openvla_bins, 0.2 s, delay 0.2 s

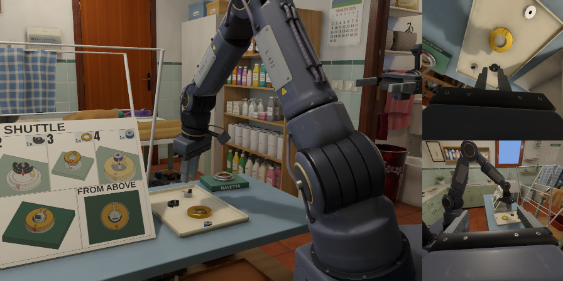R 430 -145 923, -94 12 -33, -35 -25 90, 110. L -61 96 960, -14 90 41, -58 26 -77, 23. Base. Camera 385, 1 -98 -20

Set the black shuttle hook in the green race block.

128 128 128 128 128 128 255 123 131 132 123 155 136 51 128 128 128
